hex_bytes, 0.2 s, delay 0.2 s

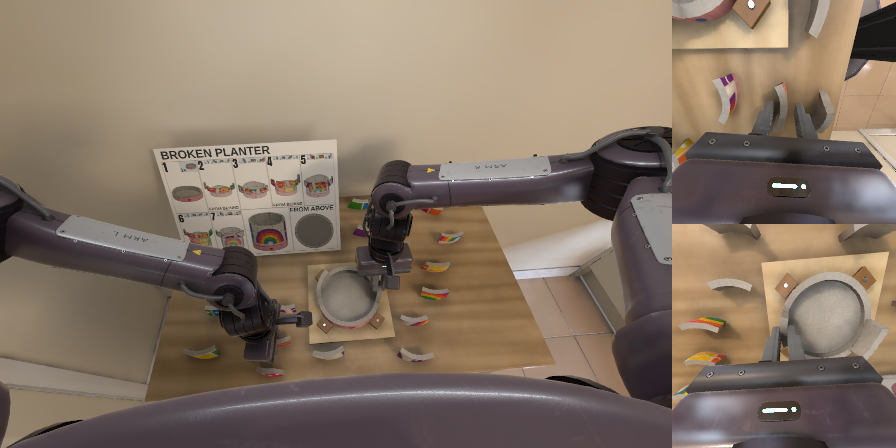R 100 627 260, 1 99 -17, -100 0 -10, 10. L -138 669 143, 3 100 -1, -2 -1 -100, 30. Base. Camera 702, 0 82 57, 100 0 0

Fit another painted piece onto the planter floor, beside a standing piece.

800800800800800800B737FF7FC808800800800FFF800800800
